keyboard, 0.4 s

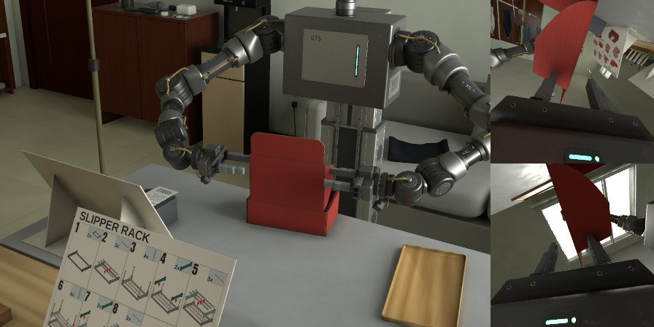R 0 731 1721, 94 0 -33, 33 -14 93, 56. L 239 731 1636, -94 0 34, -33 14 -93, 56. Base. Camera 1684, 0 39 92, 100 -1 0

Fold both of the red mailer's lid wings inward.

R> d43 s13 x27 L> a41 r1 w17 x28
